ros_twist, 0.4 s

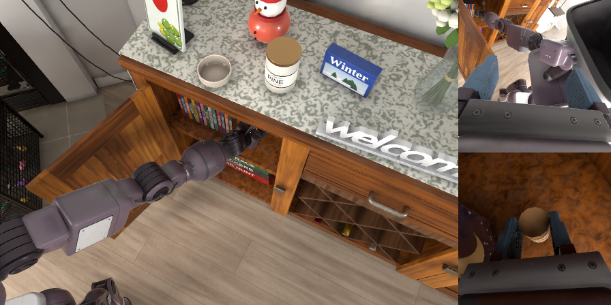R 579 -950 542, 44 -74 -51, -86 -50 0, 40. L 498 119 1188, -30 -94 -18, -89 20 42, 94. Camera -42 -703 1805, 41 -8 -91, -29 -95 -5

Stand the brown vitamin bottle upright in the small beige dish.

right_twist: {linear: {x: -0.010, y: 0.003, z: 0.004}, angular: {x: 0.00, y: 0.00, z: 0.00}}
right_gripper: {position: 0.039}
left_twist: {linear: {x: 0.000, y: 0.000, z: 0.000}, angular: {x: 0.00, y: 0.00, z: 0.00}}
left_gripper: {position: 0.094}
